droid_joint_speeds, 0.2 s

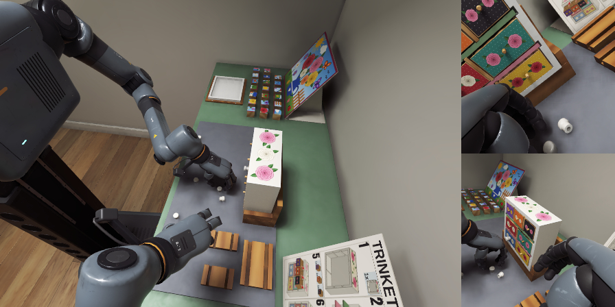R joints 94 97 -126 120 -31 18 142, 454 -178 239, -20 37 -91, 88 48 1, 74, tips 17 1 124, 28 92 125, 6 92 125, -13 40 66. L joints 18 31 -57 106 -1 -69 63, 501 49 52, 0 0 -100, -99 10 1, 29, tips 17 -24 124, 26 -70 125, 6 -70 125, -13 -40 67. Torso joints 747. Base. Camera 547 -357 719, -1 64 -77, 100 4 2

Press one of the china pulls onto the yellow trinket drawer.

[0.00, 0.00, 0.00, 0.00, 0.00, 0.00, 0.00, 0.23, 0.000, 0.000, 0.000, 0.000, 0.000, 0.000, 0.000, 0.000, 0.000, 0.000, 0.000, 0.000, -0.04, -0.05, -0.05, -0.20, -0.09, 0.18, 0.05, 0.69, 0.000, 0.000, 0.000, 0.000, 0.000, 0.000, 0.000, 0.000, 0.000, 0.000, 0.000, 0.000, 0.000, 0.000, 0.000, 0.00]
